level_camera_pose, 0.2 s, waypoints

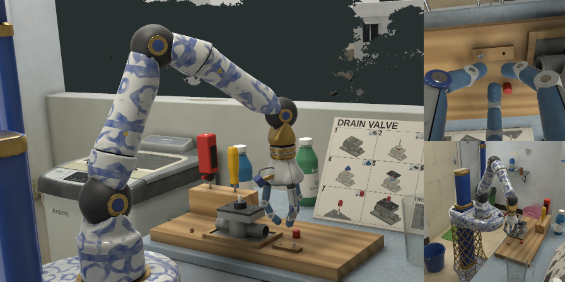R 139 503 1497, 0 100 2, -29 -2 96, 21, tips 0 -19 147, 15 9 147, -16 9 147. Base. Camera 1491, -1 20 98, 100 7 0
R535626624500600502471498596021t500500500i500500500m500500500 B500500500

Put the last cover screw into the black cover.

R538637621500600502471499596022i501500500m499500500
